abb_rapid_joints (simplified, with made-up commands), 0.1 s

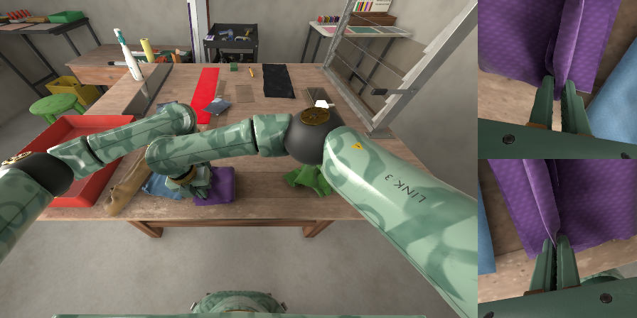R joints 98 -18 -108 71 119 -101 120, 430 116 30, 7 -19 -98, 0 -98 19, 3. L joints 78 31 -76 89 107 -100 -94, 538 119 31, -1 -18 -98, 0 98 -18, 10. Torso joints 248. Base. Head 0 50. Camera 182 0 498, 64 0 -77, 0 -100 0
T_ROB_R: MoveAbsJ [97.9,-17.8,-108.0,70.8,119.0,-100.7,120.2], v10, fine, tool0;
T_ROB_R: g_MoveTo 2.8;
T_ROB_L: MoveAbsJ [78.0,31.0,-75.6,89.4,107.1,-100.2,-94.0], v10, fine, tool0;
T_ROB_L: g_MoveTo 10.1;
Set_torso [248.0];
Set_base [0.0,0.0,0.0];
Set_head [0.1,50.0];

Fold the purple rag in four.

T_ROB_R: MoveAbsJ [97.5,-16.4,-107.2,72.4,117.3,-98.8,119.8], v80, fine, tool0;
T_ROB_R: g_MoveTo 12.8;
T_ROB_L: MoveAbsJ [78.9,30.3,-76.7,89.1,107.2,-101.8,-92.9], v50, fine, tool0;
T_ROB_L: g_MoveTo 25.1;
Set_base [0.0,-0.1,0.0];
